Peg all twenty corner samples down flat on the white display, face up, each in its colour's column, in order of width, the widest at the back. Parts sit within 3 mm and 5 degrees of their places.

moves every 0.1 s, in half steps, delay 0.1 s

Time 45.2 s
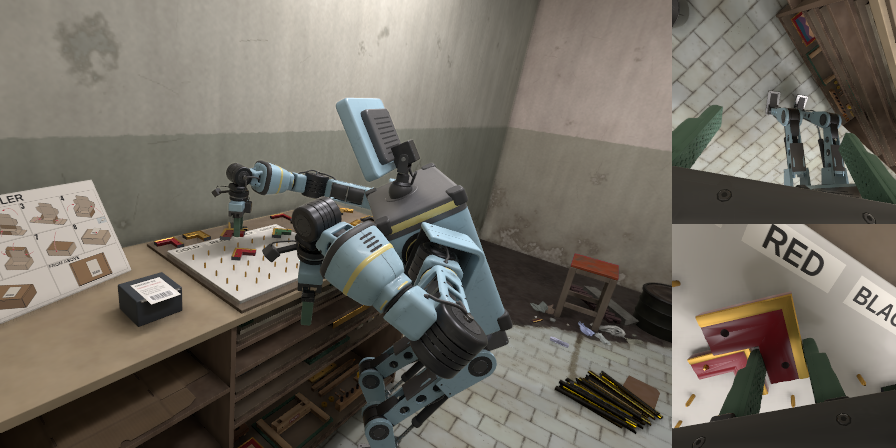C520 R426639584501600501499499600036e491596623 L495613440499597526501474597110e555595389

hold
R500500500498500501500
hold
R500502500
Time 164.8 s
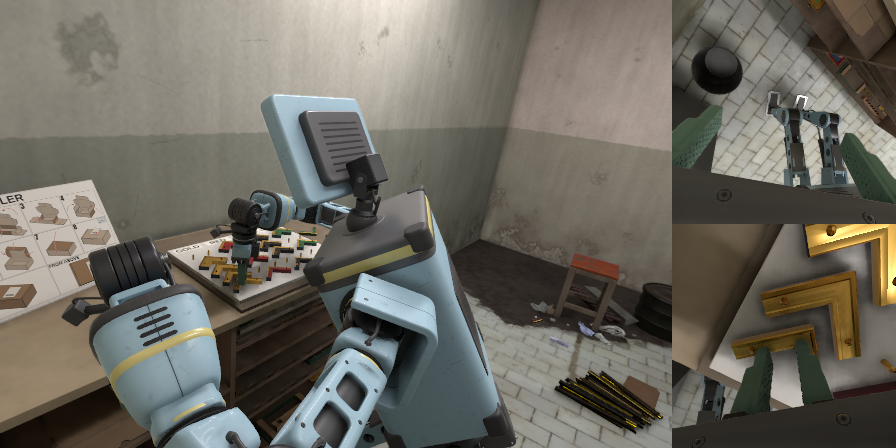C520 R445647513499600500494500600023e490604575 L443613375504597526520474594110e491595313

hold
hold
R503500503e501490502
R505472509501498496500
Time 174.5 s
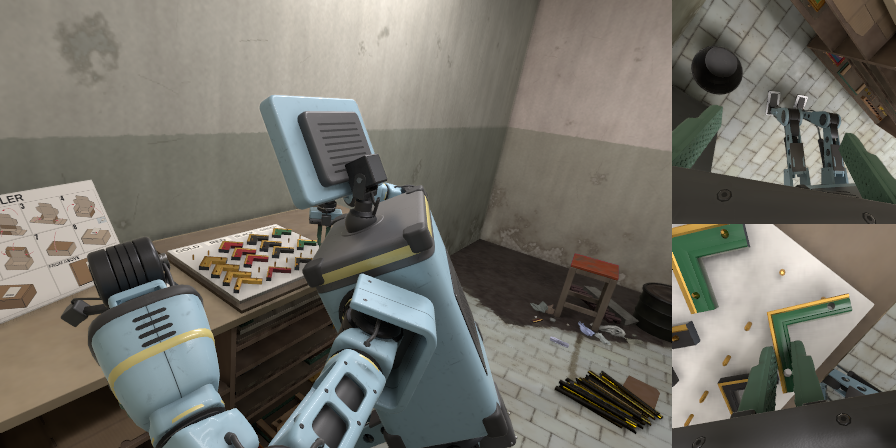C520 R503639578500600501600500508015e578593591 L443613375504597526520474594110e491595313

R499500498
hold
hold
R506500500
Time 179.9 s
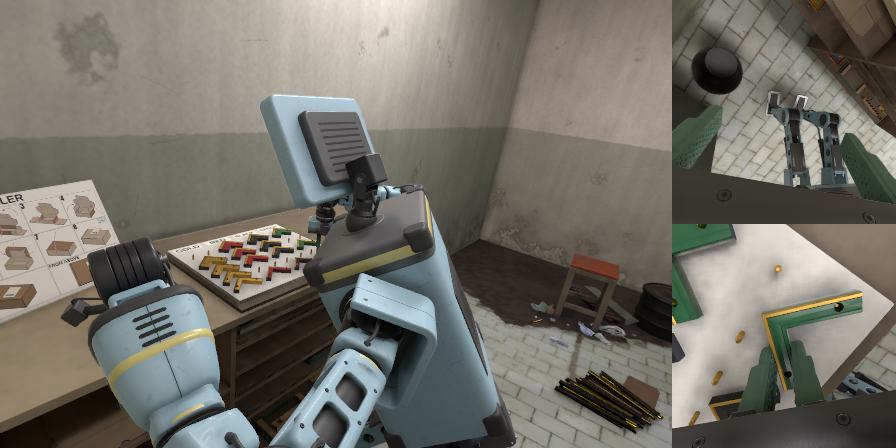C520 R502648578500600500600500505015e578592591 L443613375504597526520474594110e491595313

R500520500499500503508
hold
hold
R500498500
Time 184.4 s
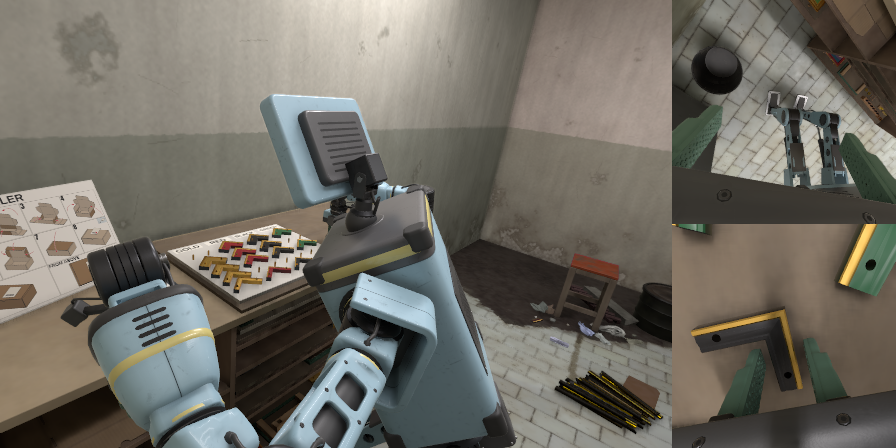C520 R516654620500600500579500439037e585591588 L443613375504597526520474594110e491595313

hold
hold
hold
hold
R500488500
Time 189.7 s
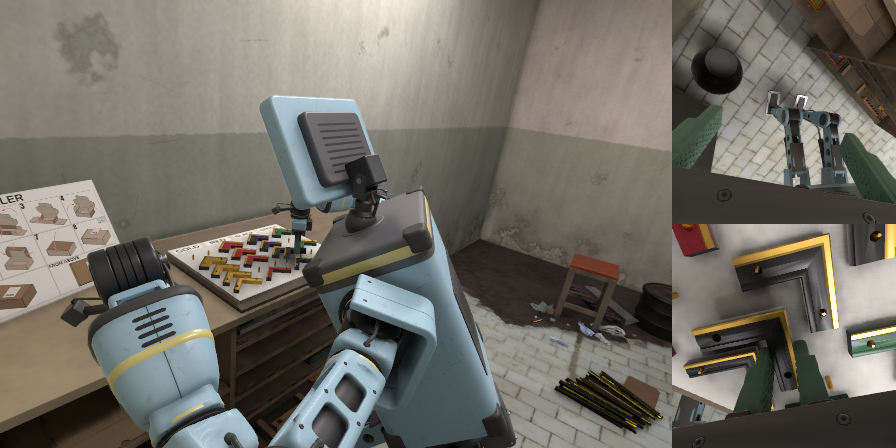C520 R481646573500600500494500600020e553601598 L443613375504597526520474594110e491595313

R500518500
R500524500502500499500
R500530500502500499510
R500522500502500499507
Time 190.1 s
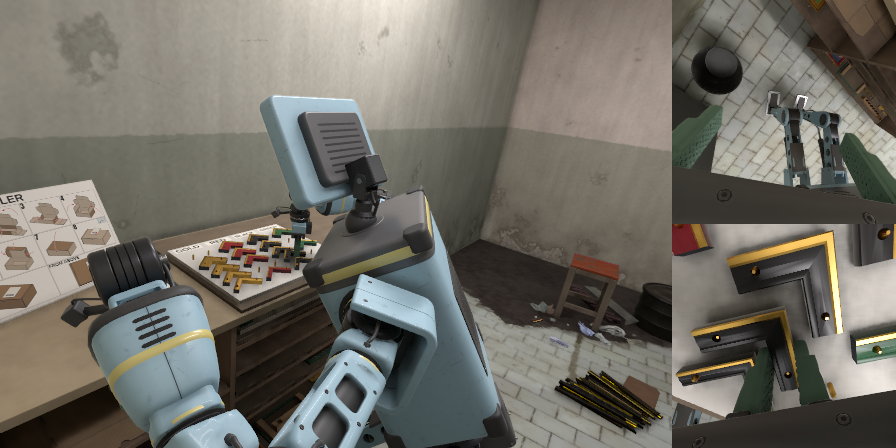C520 R481649573500600501494499600021e553601598 L443613375504597526520474594110e491595313

R500508500
R501506502500500500500
R501500502
R500474500
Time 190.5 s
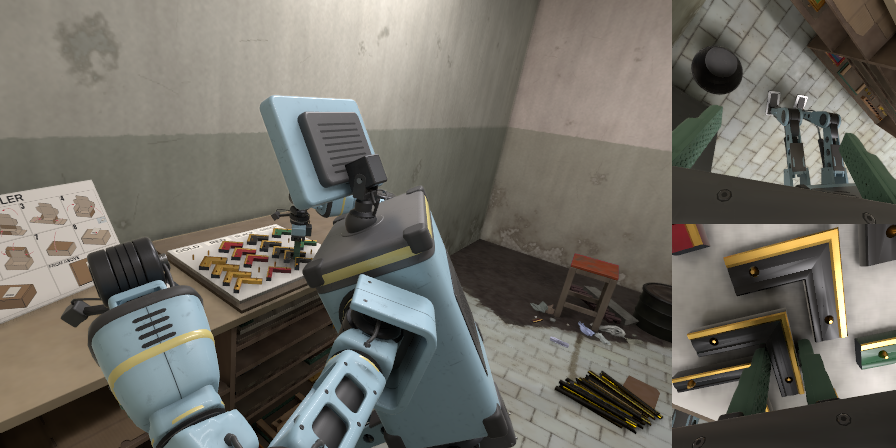C520 R481650572500600500494500600027e553601598 L443613375504597526520474594110e491595313

R497446497498500501500
R481456483e469500503
R468488471500500500500e454504502
R475516477
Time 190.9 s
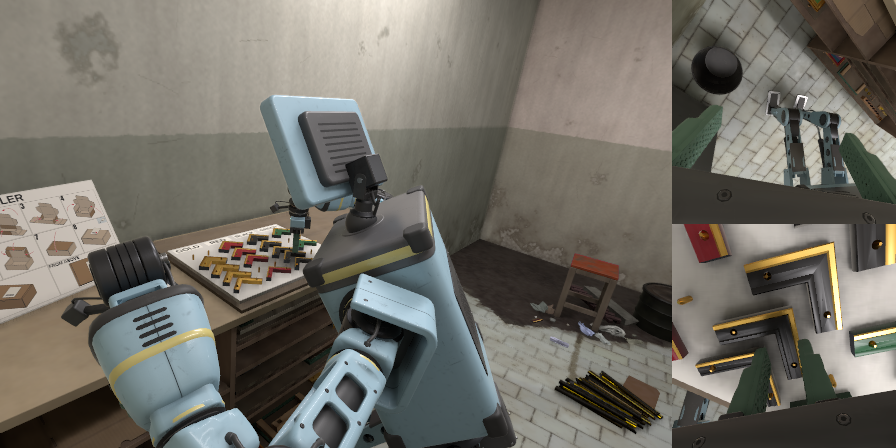C520 R478643570500600500494500600027e550601598 L443613375504597526520474594110e491595313

R491530493502500499500
R500536500
R502534499
R498500501500500500500
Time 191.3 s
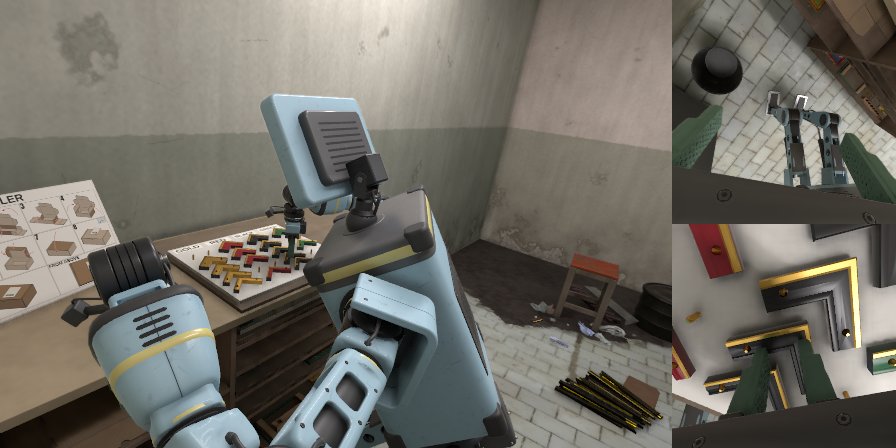C520 R476647568500600500494500600027e546602598 L443613375504597526520474594110e491595313

hold
hold
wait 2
R502498499
R504486501
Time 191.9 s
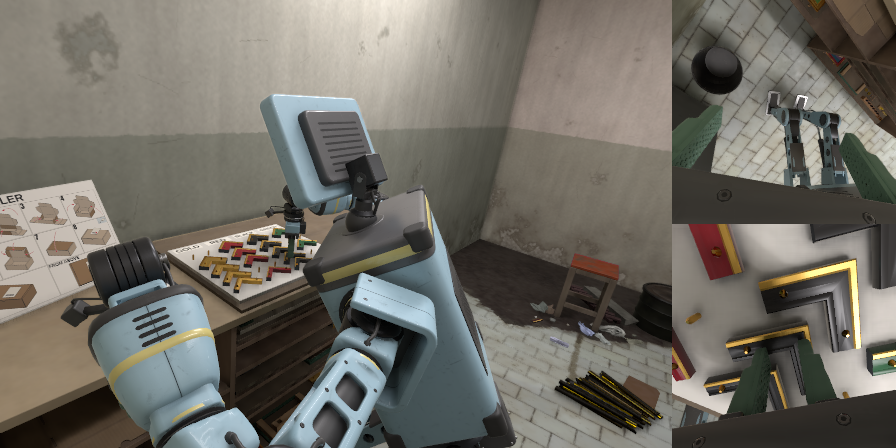C520 R476647568500600500494500600027e546602598 L443613375504597526520474594110e491595313

R508470505502502499500
R525458527502512499500
R544454552500522500510
R558464572500530500500
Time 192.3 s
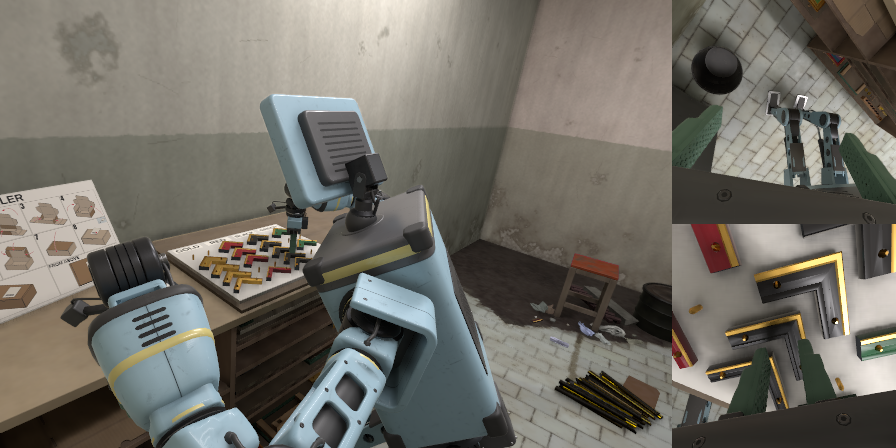C520 R478642570500600501498499600027e549601598 L442613375504597526520474594110e491595313

R565480580500532500500
R566494582500532500500
R566498582500534500500
R566500582500534500500e575484477
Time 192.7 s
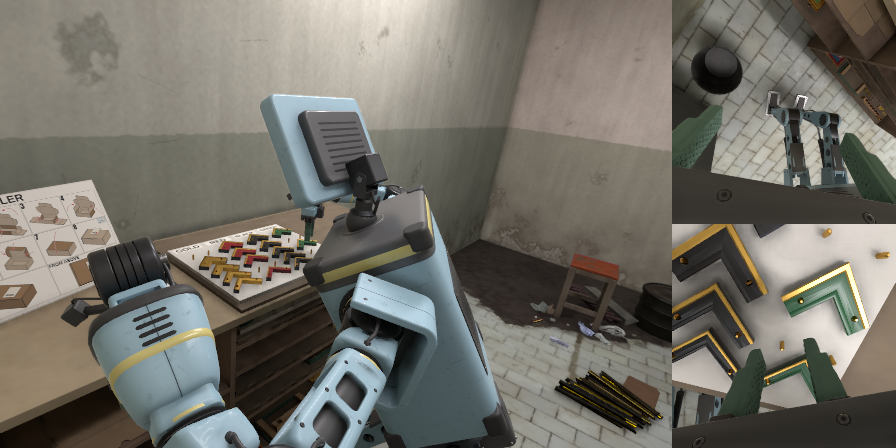C520 R490636585500600501518499598037e567595595 L443613375504597526520474594110e491595313

R565500580500534500500
R566500582500534500500
R566502582500534500500
R566500582500534500500
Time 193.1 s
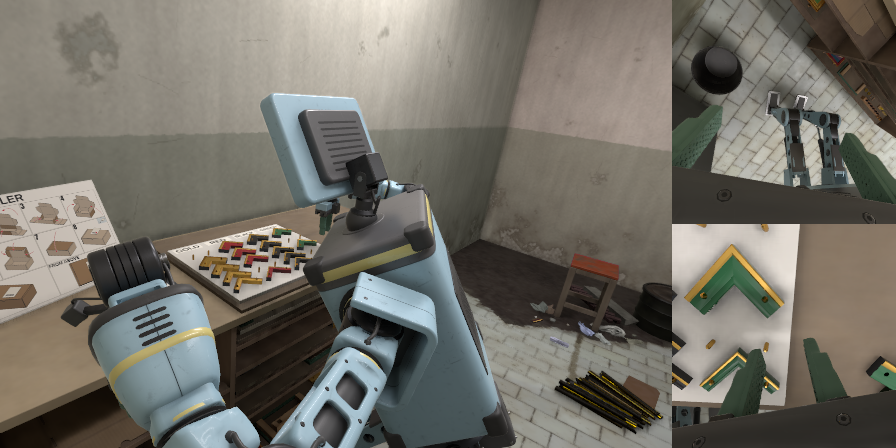C520 R506636605500600500545500589037e581591590 L443613375504597526520474594110e491594313

R564500583500534500500e530494483
R564504583500532500500e521500488
R566508582500534500500e519498489
R565512580502534499500e511496494
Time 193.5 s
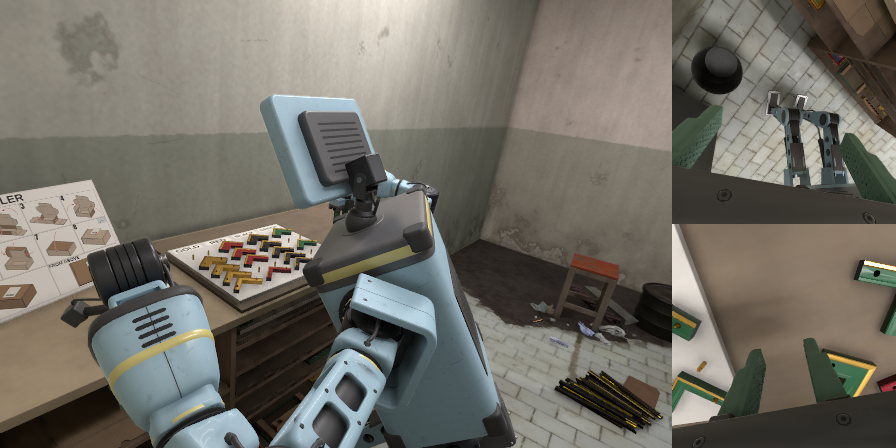C520 R520637623500600500566500575037e588590586 L443613375504597526520474594110e491595313

R565518580501532497500e502502499
R560518578500530500500
R556516571500530500500
R543510555502524499500
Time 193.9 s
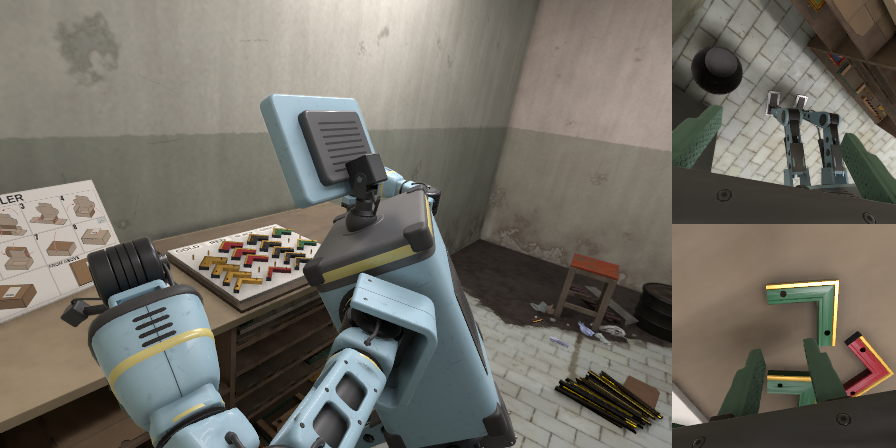C520 R533639638500600500581500559037e589590586 L443613375504597526520474594110e491595313

R528504537502516499500
R515502518
R504500505
hold
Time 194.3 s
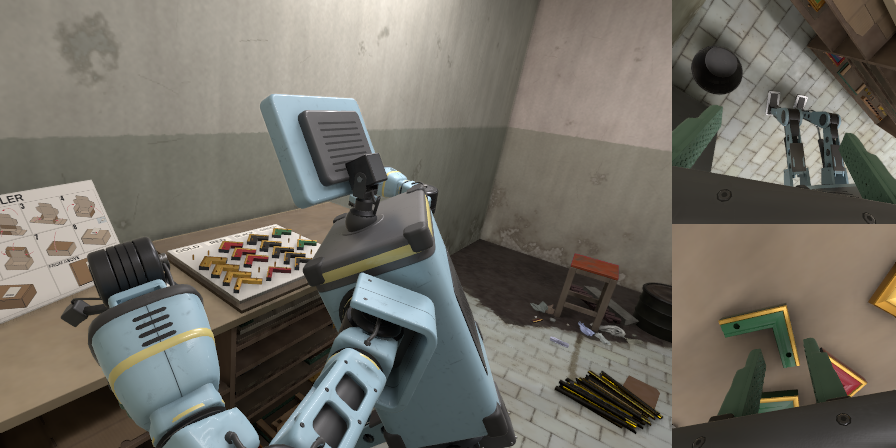C520 R542641649500600500589500545037e587589587 L443613375504597526520474594110e491595313

hold
R502516493
R505532485
R506542487
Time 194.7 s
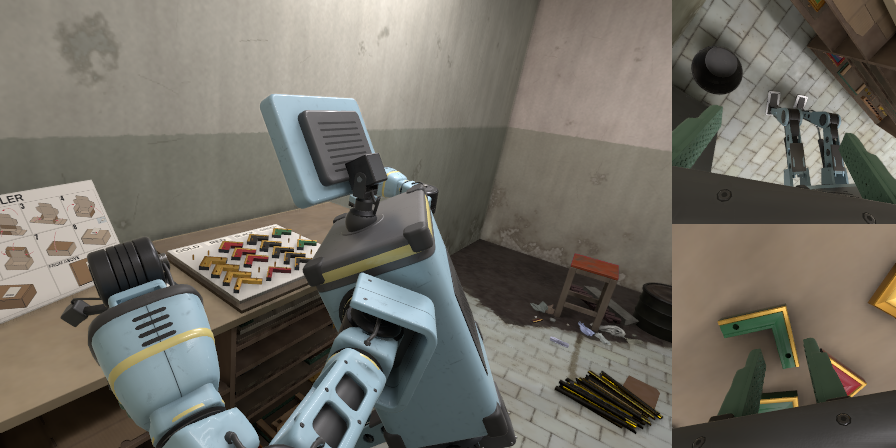C520 R542642648500600500589499546037e588589586 L443613375504597526520474594110e491595313

R502546495e506512498
R499540498
R499530498
hold
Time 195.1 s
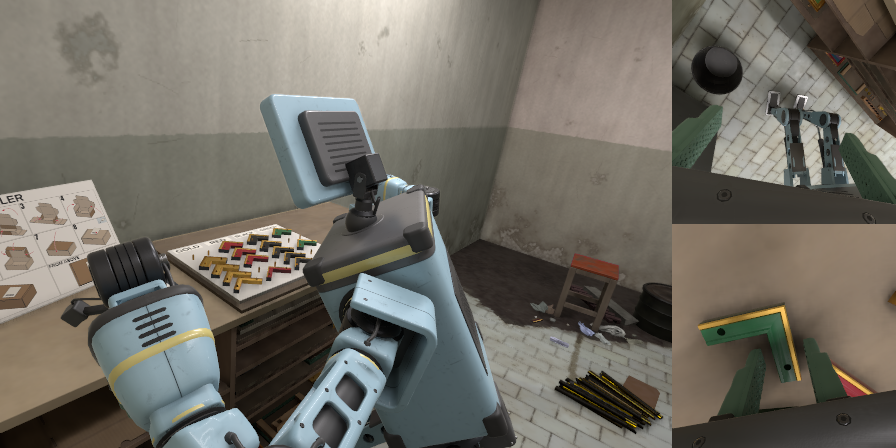C520 R543652647500600500589500546037e590591585 L443613375504597526520474594110e491595313

R500504500
hold
R500500500500500500463
hold
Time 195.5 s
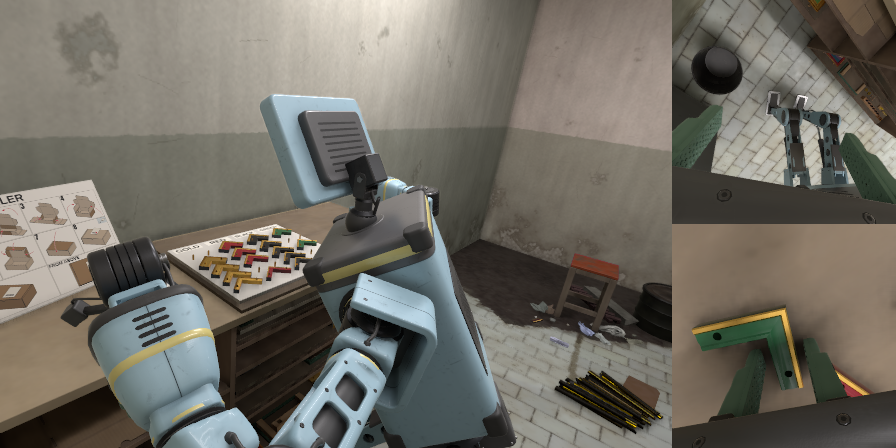C520 R543653646500600500589500546037e589591586 L443613375504597526520474594110e491595313

hold
hold
hold
hold
R500486500
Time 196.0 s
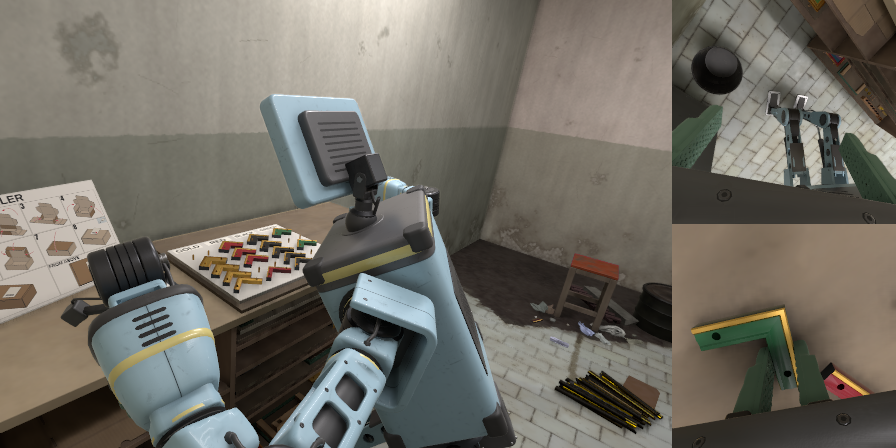C520 R543653646500600500589500546020e590591585 L443613375504597526520474594110e491595313

R500464500
R495438491500496500500
R483420476500486500500e505492496
R471422462500474500500
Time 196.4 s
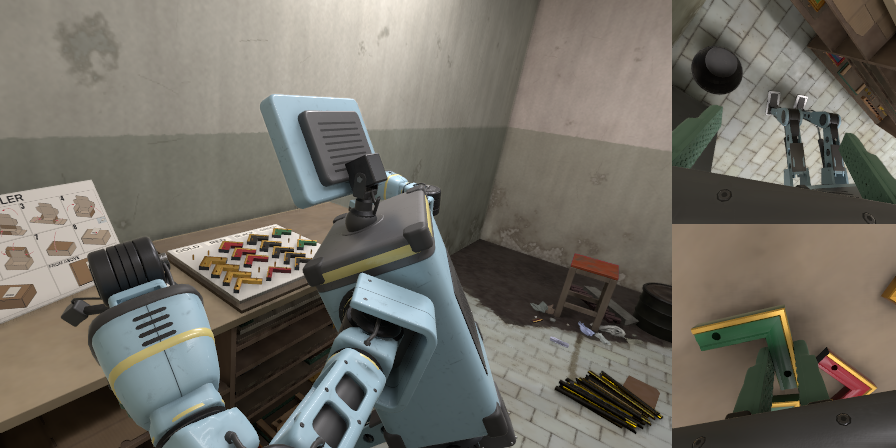C520 R542644645500600500588500548020e590589585 L443613375504597526520474594110e491595313

R461444450500466500500
R456470444499462498500
R454490442498462501500
R454498442498462501500e497506503
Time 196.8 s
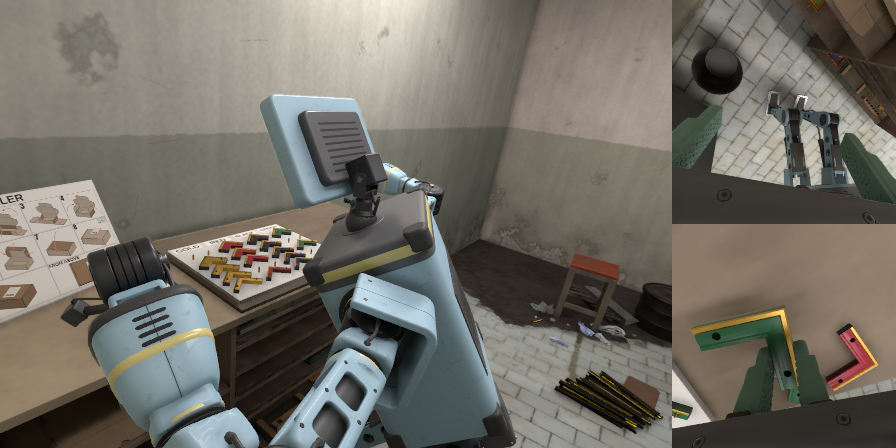C520 R533633634501600501573499569020e591588584 L443613375504597526520474595110e491595313

R456500444498462501500e497508503
R455500442500462500500e495506504
R455500442500462500500e493502505
R455502442498460501500e488506509
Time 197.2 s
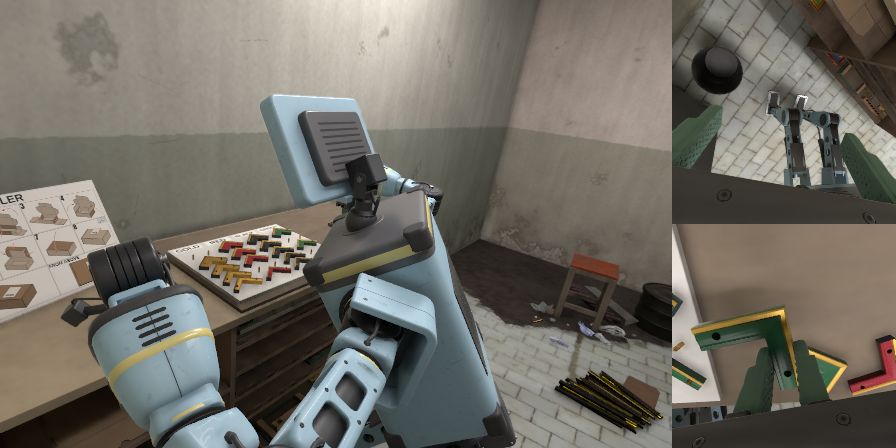C520 R523633622500600501550499586020e590589585 L443613375504597526520474595110e491595313

R456504444498462501500e484508510
R456508444500462500500
R455514442500462500500
R455518442498462501500
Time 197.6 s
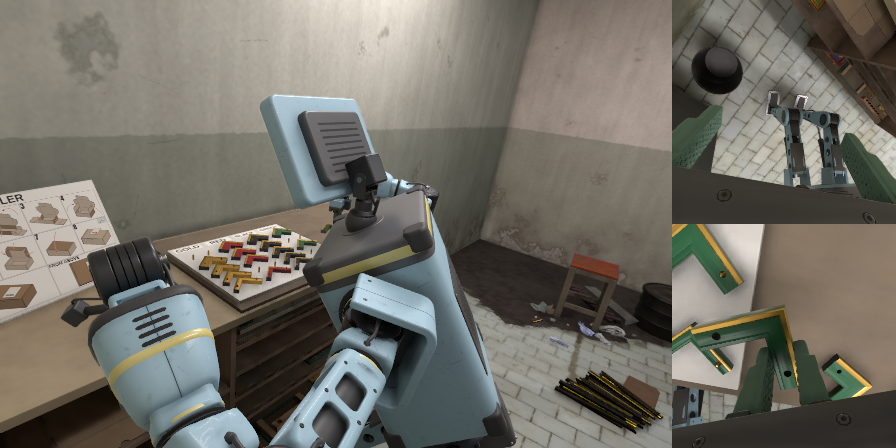C520 R514635609500600501523499597020e587590587 L443613375504597526520474594110e491595313

R459518445498464501500
R465514455500470500500
R473508467500478500500
R484504478500486500500
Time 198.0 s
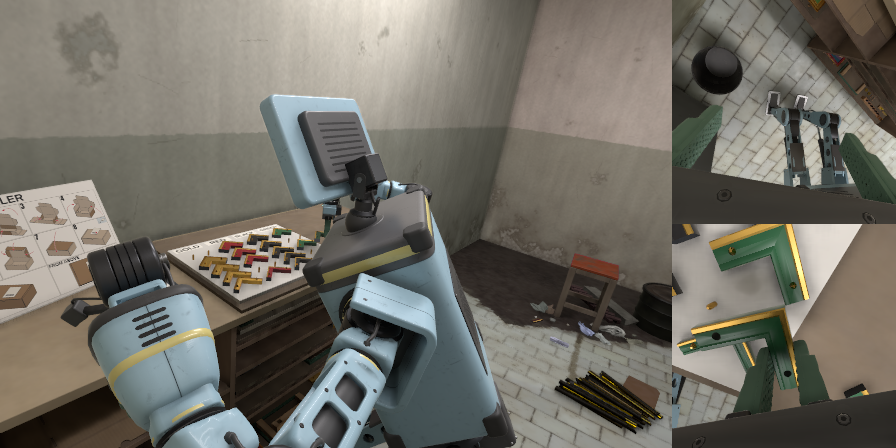C520 R505638598500600500498500600020e582591590 L443613375504597526520474594110e491595313

hold
hold
R500498500498500501500
hold
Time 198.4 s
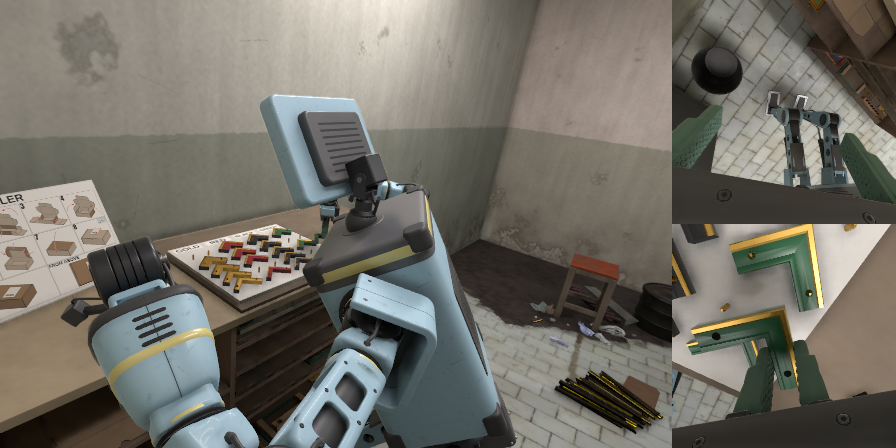C520 R504638597500600500494500600020e580591590 L443613375504597526520474594110e491595313

hold
R492508496
R484518491
R484524491
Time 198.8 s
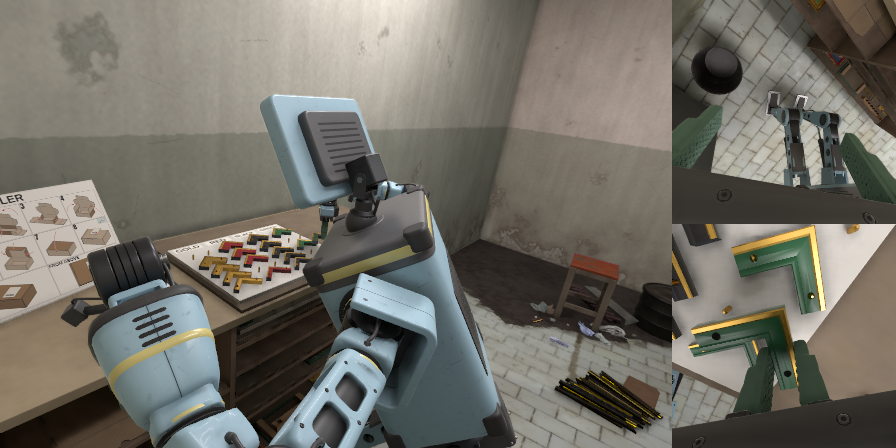C520 R503639596500600500494500600020e580591591 L443613375504597526520474594110e491595313

R492522495
R497518499
R500514500
R500514500
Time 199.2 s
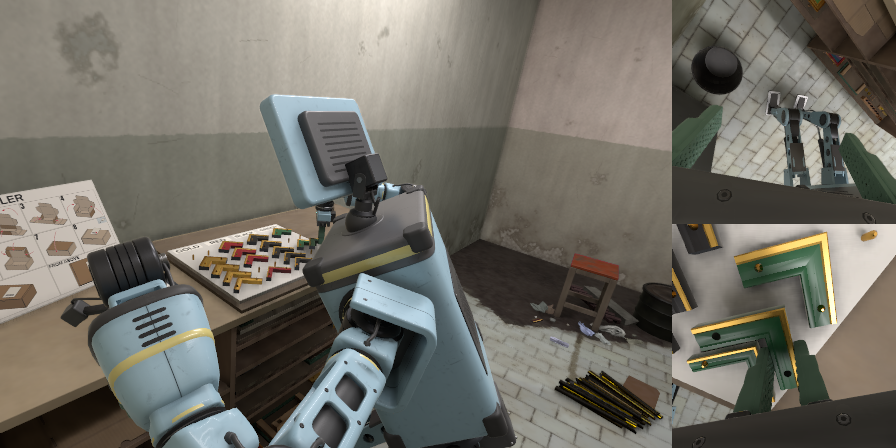C520 R501644595500600500494500600020e578592591 L443613375504597526520474594110e491595313

R500516500
R500518500e498506501
R500520500502500499500e503508501
R500524500
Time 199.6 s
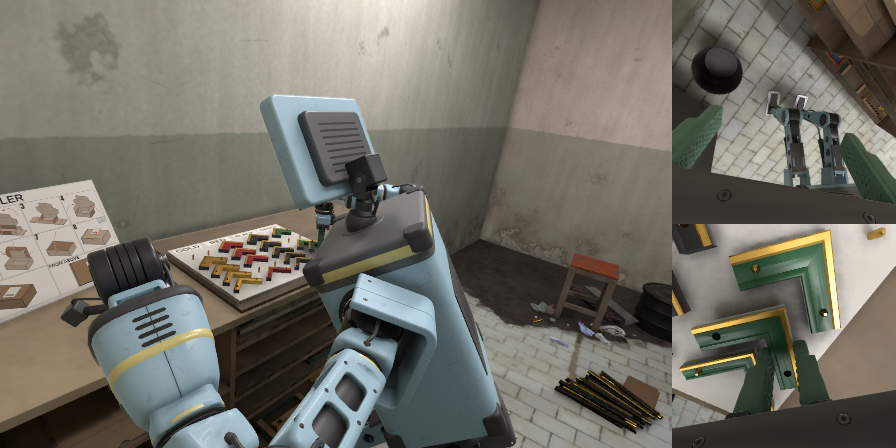C520 R501647595500600500494500600020e578592591 L443613375504597526520474594110e491595313

R500526500502500499510
R500520500500500500507
hold
hold
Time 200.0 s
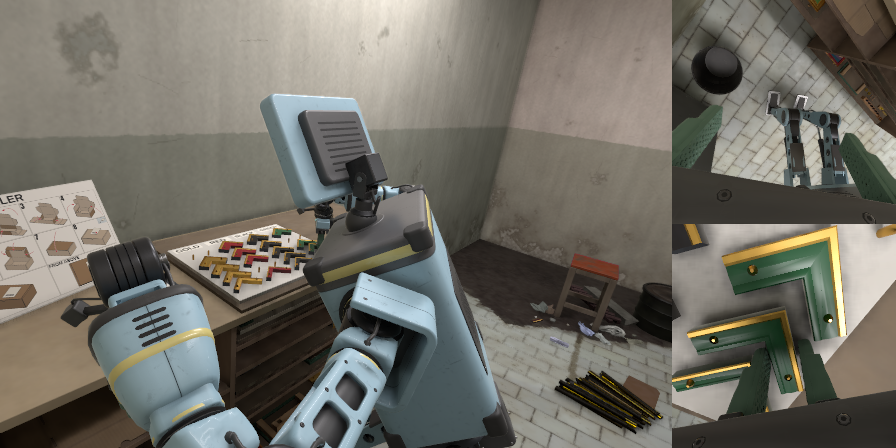C520 R501650595500600501494499600027e578593592 L443613375504597526520474594110e491595313

R500498500
R500472500
R497446497
R481456483498500501500
R468488471
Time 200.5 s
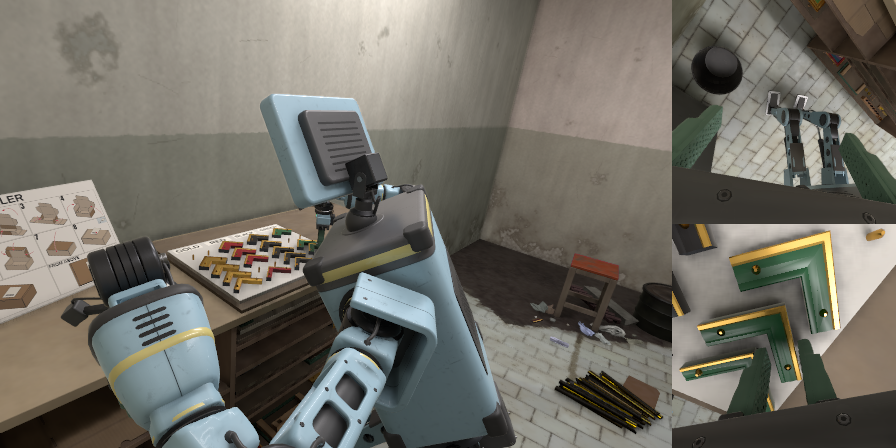C520 R501645595500600501494499600027e578592592 L443613375504597526520474594110e491595313

R473516478500500500500
R490530491502500499500
R500534500
R503534501
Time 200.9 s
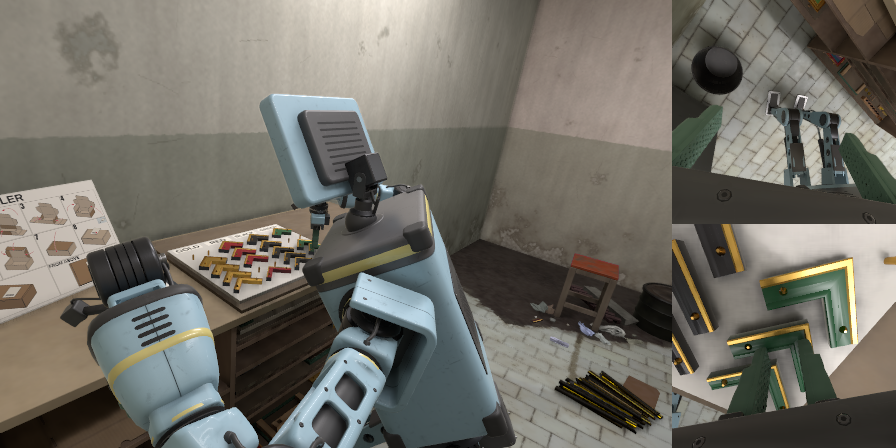C520 R496645591500600500494500600027e573594593 L442613375504597526520474594110e491595313

R503528501502500499500
hold
R503530501
hold
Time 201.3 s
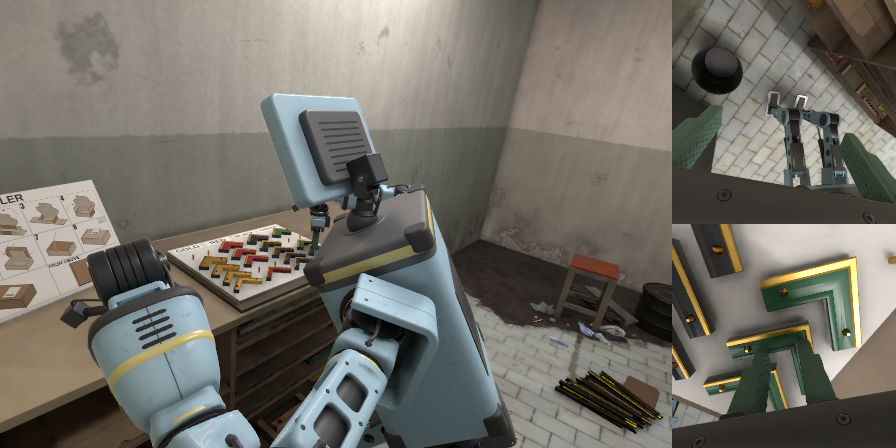C520 R496647591499600501494499600027e573593593 L443613374504597526520474594110e491594313

R503524501
R503498501
R506470506
R527448528502504499500e523498492
R555446550502506499525
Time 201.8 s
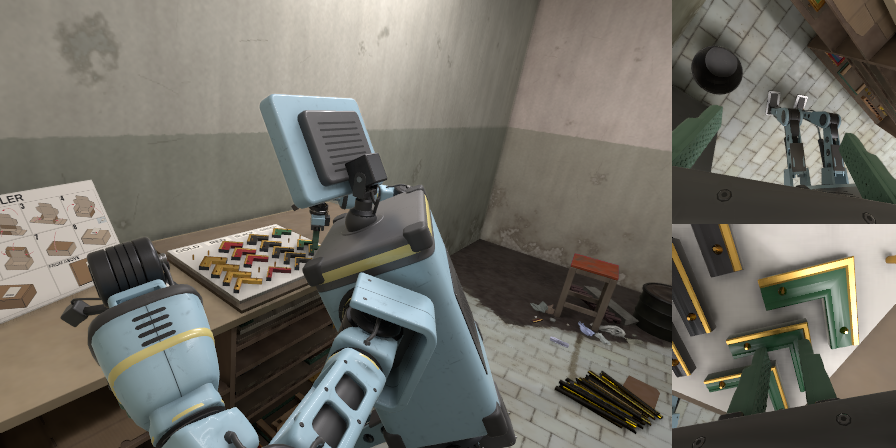C520 R496645591500600501494499600027e573593593 L442613375504597526520474595110e491595313

R571464568500508500500
R573482573500508500500
R576492574500508500500e554492472
R576496574500508500500
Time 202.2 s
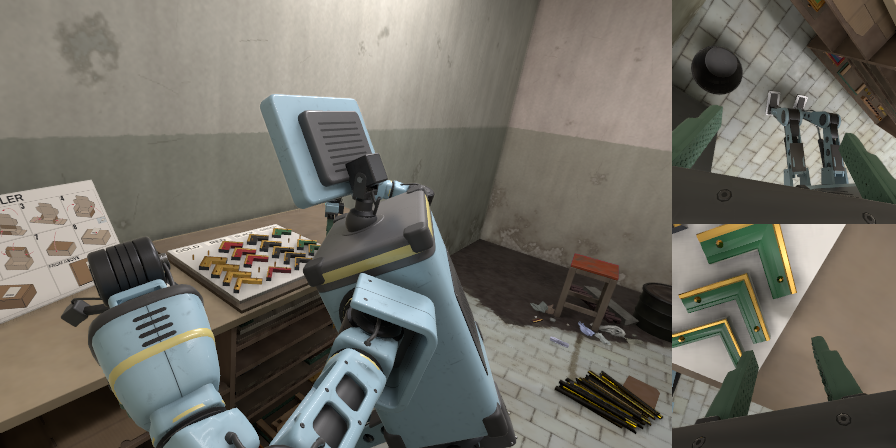C520 R510636604500600501500499600052e585590588 L443613375504597526520474594110e491595313

R577500576500508500500
R576502574500508500500
R576500574500508500500e525498482
R579500576502508499500e519502487
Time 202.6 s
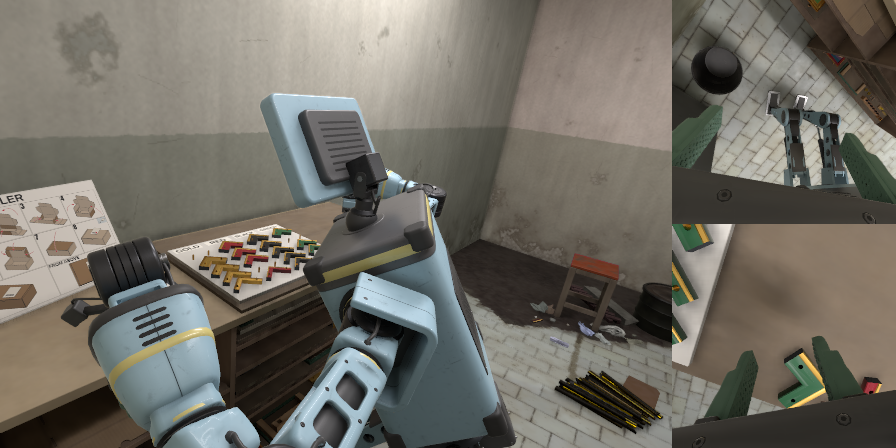C520 R525636619500600501505499600052e594589583 L443613375504597526520474594110e491594313

R579500576502508499500e512500491
R576500574500508500500e505500496
R577502576500508500500e495498504
R577506576499508498500e488502509
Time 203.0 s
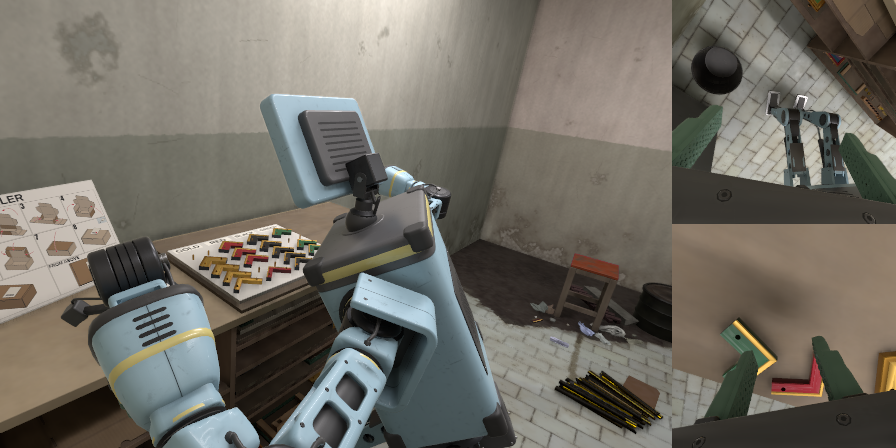C520 R544636637500600501512499599052e596589581 L443613375504597526520474594110e491595313

R575512573501508497500e485504512
R573518573502508499500e478506516
R573520571502506499500e470508522
R565518568500506500500e456508526
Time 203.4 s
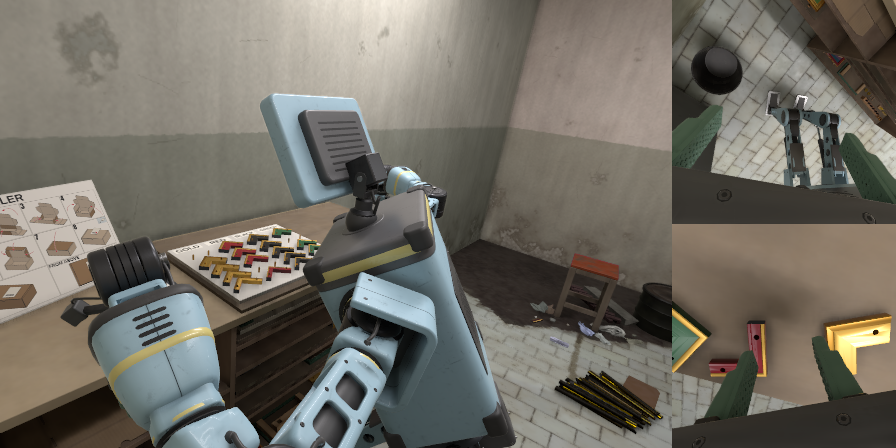C520 R561638653500600500518500598052e593590583 L443613375504597526520474594110e491594313

R551512554500506500500e458510524
R533506537502504499500
R516502520
hold
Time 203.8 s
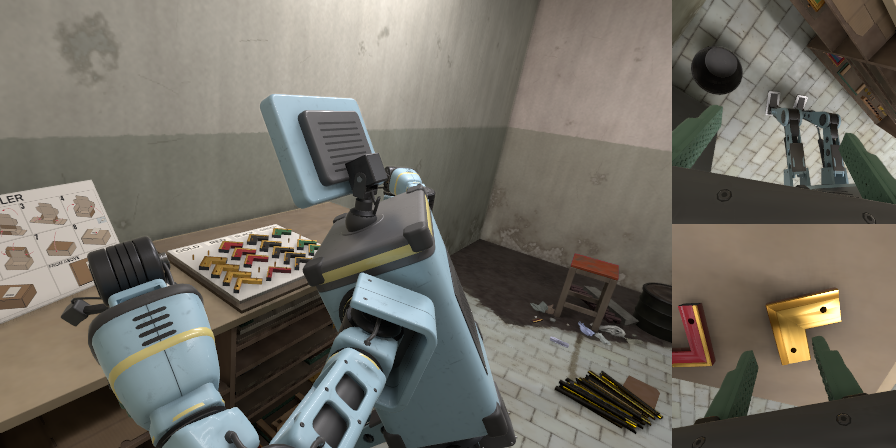C520 R572641664500600500522500598052e585592588 L443613375504597526520474594110e491595313

hold
hold
R508514497
R513532495
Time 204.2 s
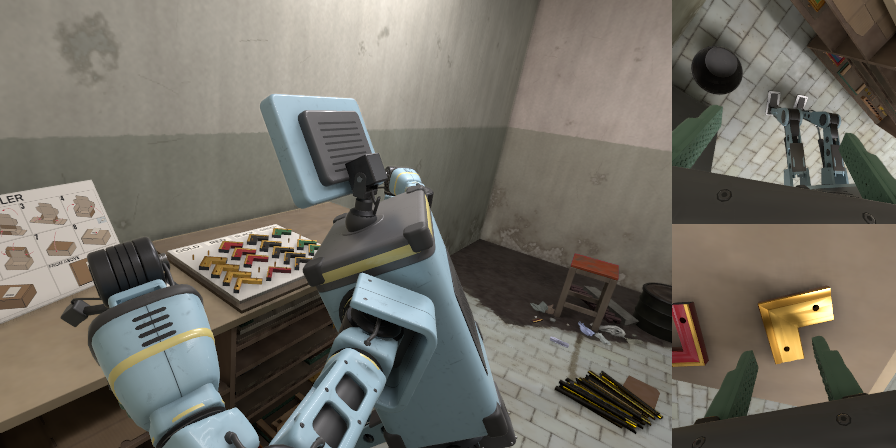C520 R573641665501600500522499598052e584592589 L443613375504597526520474594110e491595313

R511544496
R506548498
R502542499
R500528500
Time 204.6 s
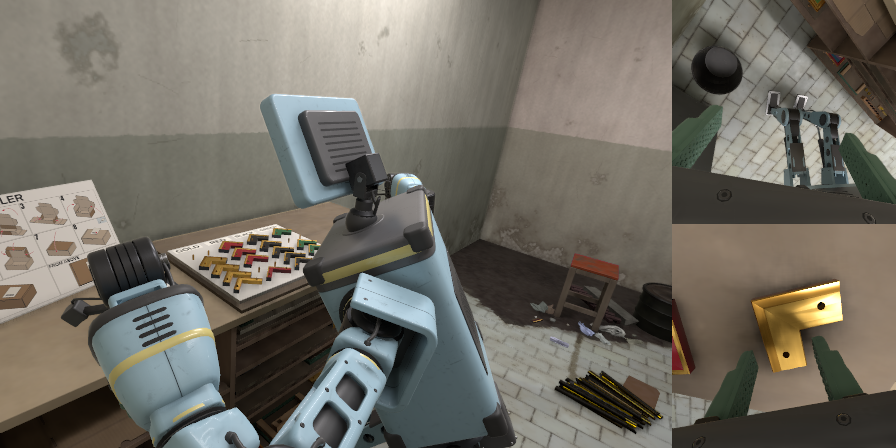C520 R575649664501600500522499598052e586594588 L443613375504597526520474594110e491595313

R500514500
hold
hold
R500500500500500500460
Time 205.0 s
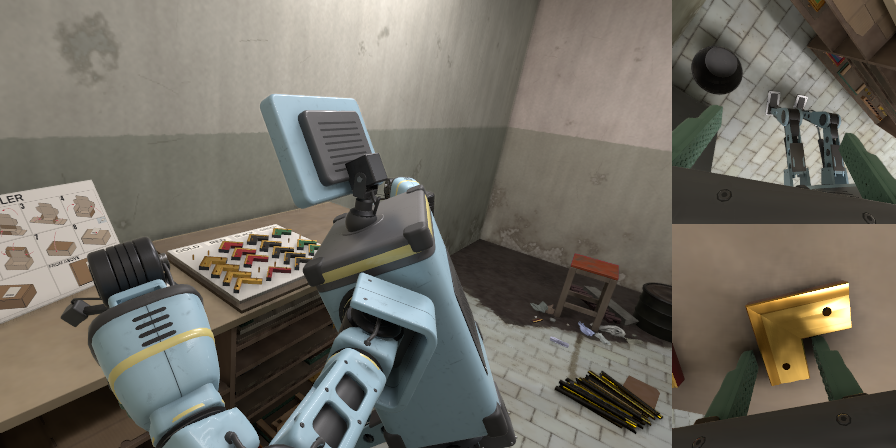C520 R575653664501600501522499598052e586595588 L443613375504597526520474594110e491595313

R500500500500500500460
R500500500500500500460
R500500500500500500464
R500496500
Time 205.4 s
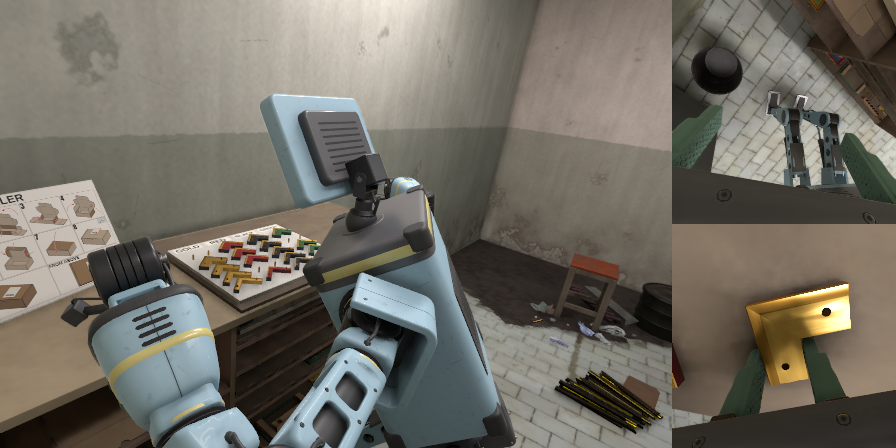C520 R575653664501600501522499598035e586595588 L443613375504597526520474594110e491595313

R500474500
R497450499
R484428487500504500500e509478495
R465416474500508500500e516478490
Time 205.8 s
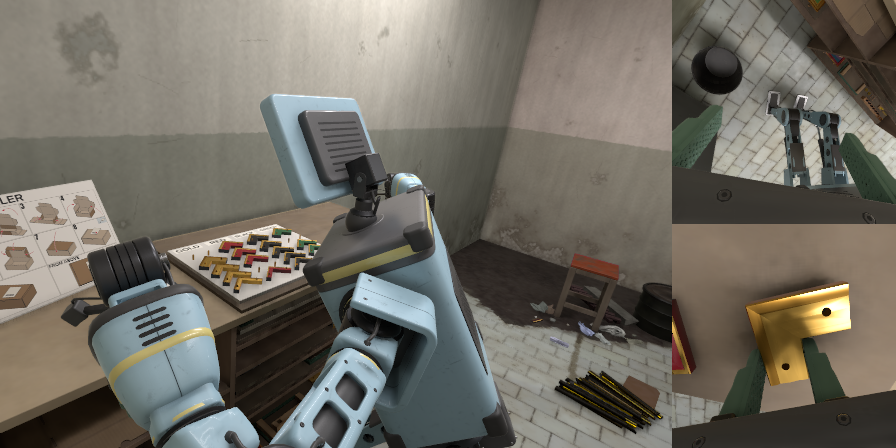C520 R575648664501600501522499598035e586593588 L443613375504597526520474594110e491595313

R444424458500514500500
R428444448500518500500
R417468441498518501500
R412488439498520501500
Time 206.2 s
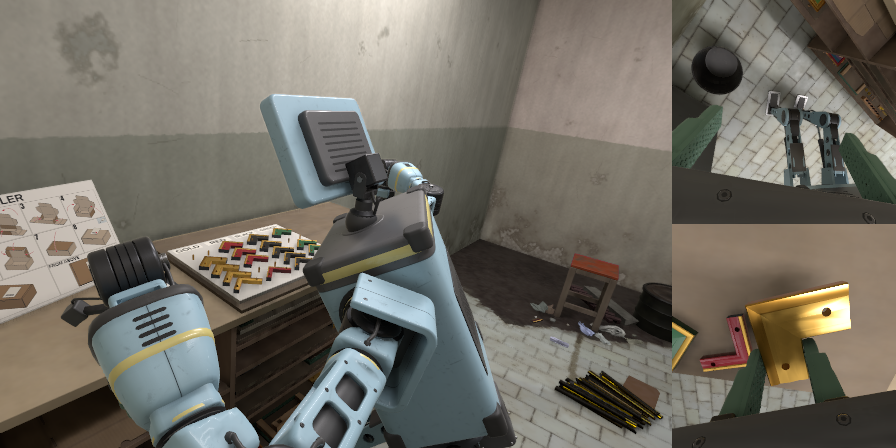C520 R564632656501600501531499595035e591588584 L443613375504597526520474595110e491595313

R408498435498520501500e504500499
R408500434498520501500e499508503
R408502434500520500500
R408502435500522500500
